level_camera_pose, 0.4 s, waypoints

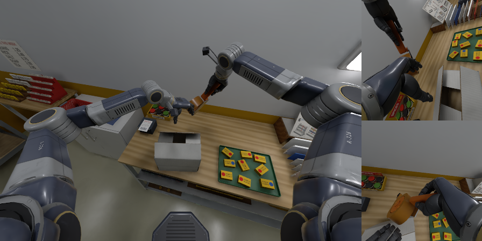R 144 368 542, -39 92 2, 56 22 80, 15, tips 18 32 124, 19 63 125, 5 61 125, -12 50 117, -17 32 81. L 16 448 431, 7 99 7, -84 10 -53, 87, tips 15 4 125, 21 -98 125, 4 -98 125, -12 -98 121, -27 -99 105. Base. Head 0 47. Camera 832, 0 74 67, 100 0 0
R536592386461592502556522580015t500500500i500500500m500500500r500500500l500500500 L504612358507599507416510447087t500500500i500500500m500500500r500500500l500500500 B500500500 E500500

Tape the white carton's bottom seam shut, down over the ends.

R538591379454589503564530570001t501542476i502478491m500484493r501499499l500500501 L509624353503600505446506416087 B500501500 E502501
